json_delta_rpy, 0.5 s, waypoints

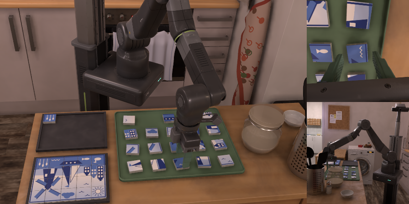R 468 -448 43, 0 -1 -100, 63 -78 0, 54. Base. Camera 659 -1194 825, -30 74 -60, 91 41 6

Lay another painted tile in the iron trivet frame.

{"arm": {"position": {"x": -0.7, "y": -1.4, "z": -18.3}, "rotation": {"roll": 0.0, "pitch": 0.0, "yaw": 0.1}, "grip": 0.12}, "base": {"forward": -0.1, "left": -0.1, "turn_left": 0.0}}
